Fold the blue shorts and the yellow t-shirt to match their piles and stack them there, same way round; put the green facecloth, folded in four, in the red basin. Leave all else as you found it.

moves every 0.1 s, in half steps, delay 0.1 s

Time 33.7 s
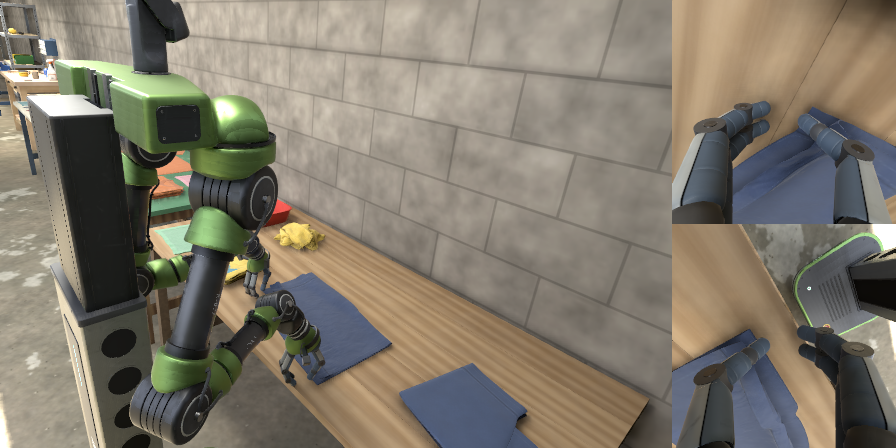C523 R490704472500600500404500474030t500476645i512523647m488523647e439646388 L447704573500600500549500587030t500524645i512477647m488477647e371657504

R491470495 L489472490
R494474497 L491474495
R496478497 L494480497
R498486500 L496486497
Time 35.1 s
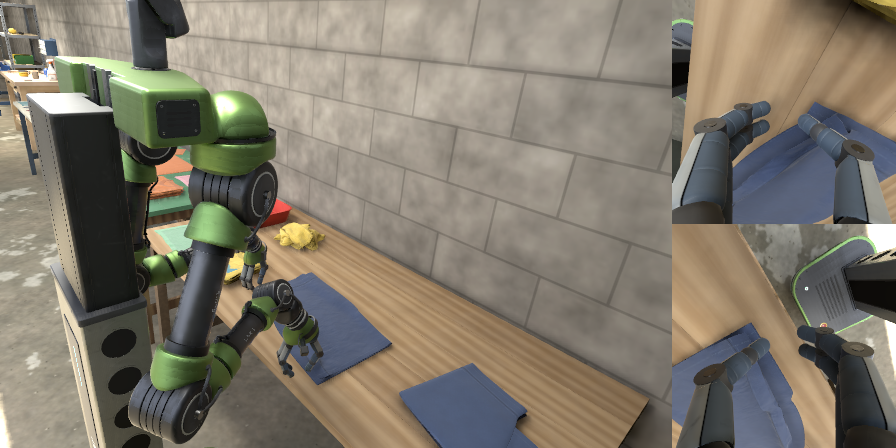C523 R489696471500600500404500474030t500476645i512523647m488523647e440642386 L445696571500600500549500587030t500524645i512477647m488477647e370654503

R500428500e498440500 L500428500e502442502
R500432500e498440500 L500432500e502440502
R500436500e498440500 L498436500e502440500
R500440500e500440500 L498440500e500440500
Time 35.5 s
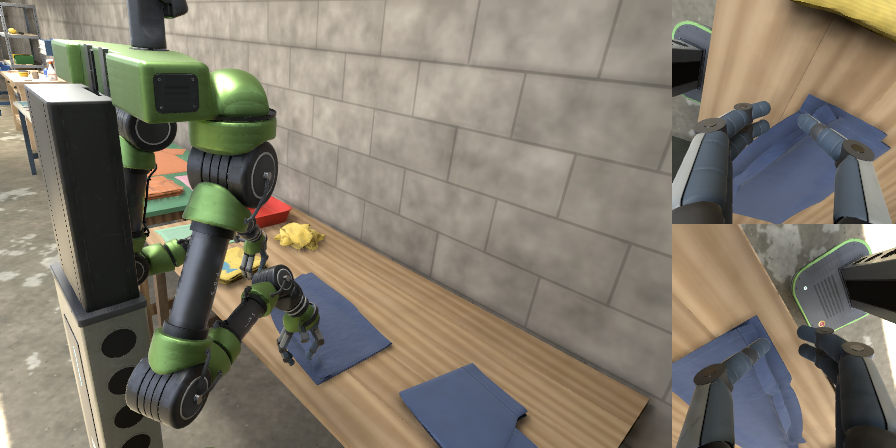C523 R489686471500600500404500474030t500476645i512523647m488523647e440634386 L445686571500600500549500587030t500524645i512477647m488477647e370645503

R500440500e500440500 L498440500e500440500
R498440498e500440498 L500440500e500440500
R498438498e498440498 L500438500e500440500
R498442500e498440498 L500442500e500440500
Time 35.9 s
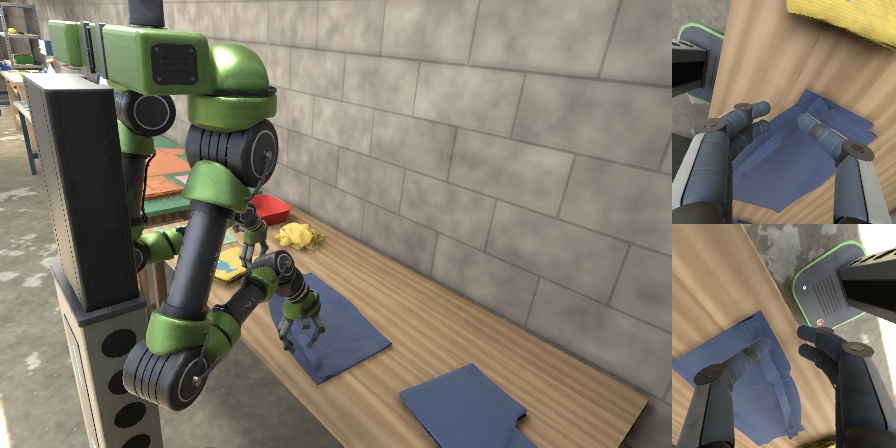C523 R489677471500600500404500474030t500476645i512523647m488523647e440625386 L445678571500600500549500587030t500524645i512477647m488477647e370636503

R500440500e500440500 L500440500e500440500
R500442500e500440500 L498440500e500440500
R500440500e500440500 L498438500e500440500
R500440500e500440500 L498440500e500440500
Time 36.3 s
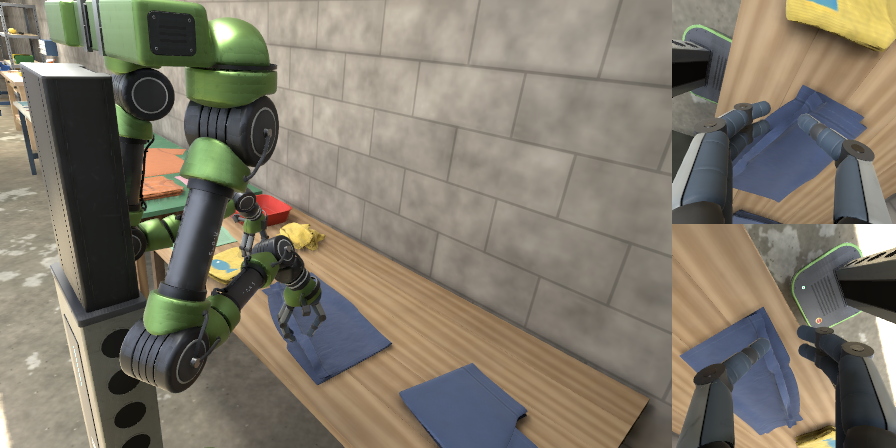C523 R489667471500600500404500474030t500476645i512523647m488523647e440615386 L445667571500600500549500587030t500524645i512477647m488477647e370627503

R498440500e500440498 L500442500e500440500
R498440500e500440498 L500442500e500440500
R498444500e500440498 L500444500e500440500
R500452500e498440498 L500452500e498440500
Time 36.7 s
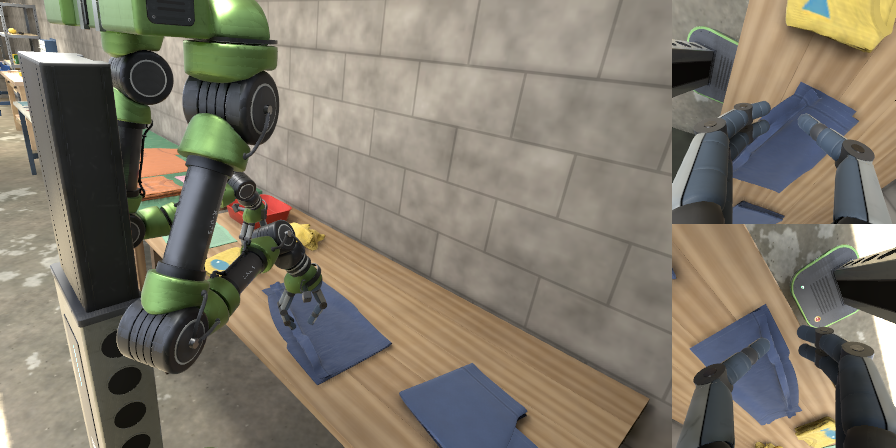C523 R489658471500600500404500474030t500476645i512523647m488523647e440606386 L445658571500600500549500587030t500524645i512477647m488477647e370618503

R500466500e498452500 L498466500e498454500
hold
hold
hold
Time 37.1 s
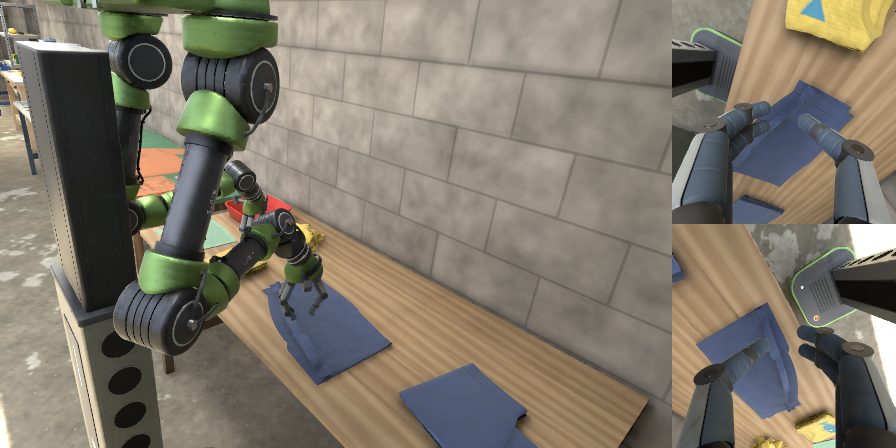C523 R489652471500600500404500473030t500476645i512523647m488523647e440598386 L445652571500600500549500587030t500524645i512477647m488477647e370610503

hold
hold
L500498498 B504503494
B513511480
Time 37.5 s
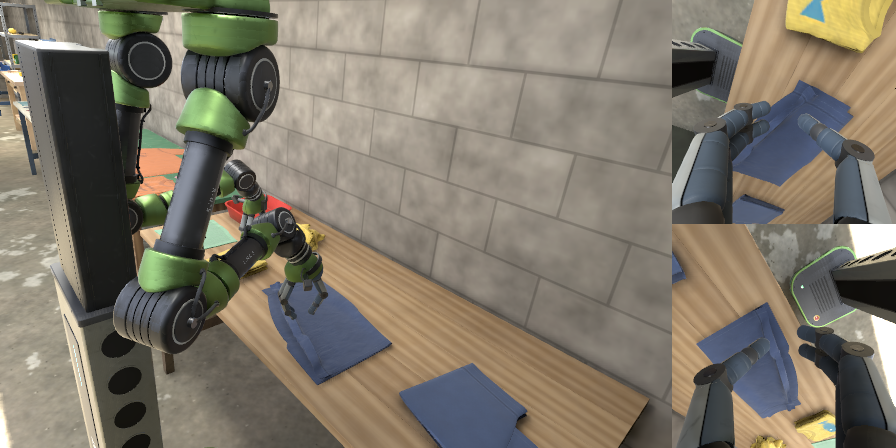C523 R489652471500600500404500474030t500476645i512523647m488523647e440598386 L445652571500600500549500587030t500524645i512477647m488477647e370609503

B525520462
B536528446
B543533436
B546536432
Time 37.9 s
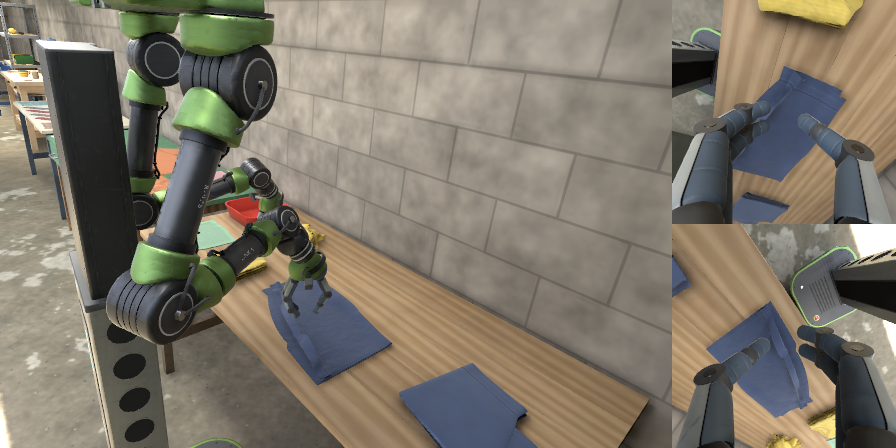C523 R492652474500600500401500485030t500476645i512523647m488523647e435598395 L460651579500600501559499580030t500524645i512477647m488477647e376609517

B544535435
B539530442
B530523454
B518514471
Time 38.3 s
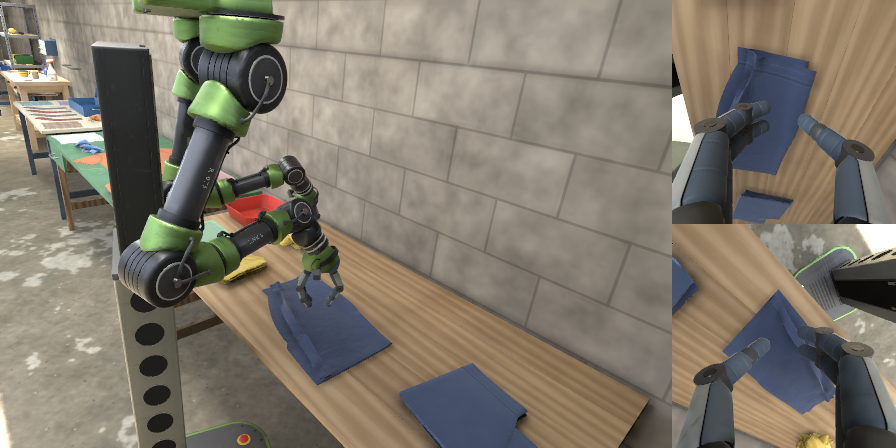C523 R500652483500600499400500503030t500476645i512523647m488523647e428598413 L487653592500600499573501568030t500524645i512477647m488477647e393609545

hold
hold
hold
hold
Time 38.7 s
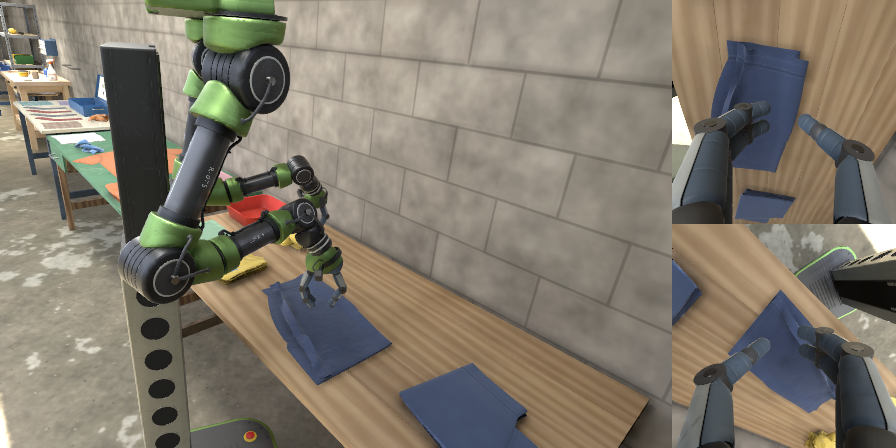C523 R500652481500600500400500507030t500476645i512523647m488523647e426598418 L491652591500600500575500566030t500524645i512477647m488477647e397609551

hold
hold
hold
hold
